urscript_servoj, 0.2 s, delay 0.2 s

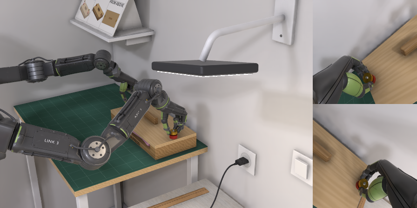R joints 63 21 -34 69 35 -81 16, 673 -207 90, 0 1 -100, 100 9 0, 20, tips 14 30 124, 24 63 125, 7 66 125, -10 40 64, -21 39 58. L joints 78 23 -68 67 52 -71 37, 673 131 88, 0 0 -100, -100 9 0, 19, tips 22 -30 124, 24 -67 126, 5 -60 123, -10 -43 56, -22 -42 51. Torso joints 407. Base. Camera -64 -1379 805, 46 79 -40, 86 -51 -3
servoj([1.1077, 0.3750, -0.5892, 1.1960, 0.6130, -1.4176, 0.2851]) # right
rq_move(201) # right
set_thumb([0.014, 0.030, 0.124]) # right
set_index([0.024, 0.063, 0.125]) # right
set_middle([0.007, 0.066, 0.125]) # right
set_ring([-0.010, 0.040, 0.064]) # right
set_little([-0.021, 0.039, 0.058]) # right
servoj([1.3690, 0.4020, -1.1864, 1.1691, 0.9000, -1.2426, 0.6389]) # left
rq_move(206) # left
set_thumb([0.022, -0.030, 0.124]) # left
set_index([0.024, -0.067, 0.126]) # left
set_middle([0.005, -0.060, 0.123]) # left
set_ring([-0.010, -0.043, 0.056]) # left
set_little([-0.022, -0.042, 0.051]) # left
set_torso([0.407])
set_base([0.000, 0.000, 0.0000])

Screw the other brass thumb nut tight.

servoj([1.1879, 0.2016, -0.6860, 1.0556, 0.1764, -1.7117, 1.0854]) # right
rq_move(243) # right
set_thumb([0.018, 0.051, 0.116]) # right
set_index([0.022, 0.054, 0.122]) # right
set_middle([0.006, 0.053, 0.120]) # right
set_ring([-0.010, 0.040, 0.059]) # right
set_little([-0.020, 0.040, 0.055]) # right
servoj([1.3803, 0.4027, -1.2075, 1.1671, 0.9184, -1.2353, 0.6390]) # left
rq_move(255) # left
set_thumb([0.008, -0.048, 0.117]) # left
set_index([0.022, -0.049, 0.120]) # left
set_middle([0.006, -0.059, 0.123]) # left
set_little([-0.021, -0.041, 0.051]) # left
set_base([0.000, 0.000, 0.0001])
